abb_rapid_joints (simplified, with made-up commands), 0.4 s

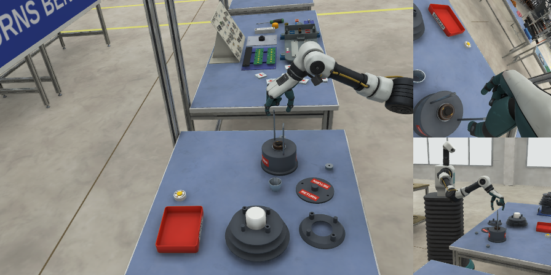R joints 39 55 78 48 -81 -15, 513 -616 238, 0 -17 -98, 100 -1 0, 37, tips 15 11 124, 15 82 126, 6 43 74, -10 40 66, -21 39 59. Torso joints 345. Base. Camera 881 477 923, -8 -83 -56, -98 17 -12
MoveAbsJ [39.1,55.4,77.7,47.8,-81.2,-14.9], v10, fine, tool0;
g_MoveTo 36.7;
Set_thumb [15.0,11.1,124.5];
Set_index [15.1,82.4,125.6];
Set_middle [6.5,43.3,73.8];
Set_ring [-9.8,39.9,66.3];
Set_little [-21.0,39.4,59.3];
Set_torso [345.1];
Set_base [0.0,0.0,0.0];

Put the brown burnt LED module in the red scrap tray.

MoveAbsJ [31.1,53.6,75.9,47.6,-71.8,-15.1], v200, fine, tool0;
Set_thumb [14.9,10.4,124.5];
Set_index [15.1,83.3,125.6];
Set_middle [6.5,44.1,72.9];
Set_ring [-9.9,39.9,66.3];
Set_little [-20.7,39.4,59.3];
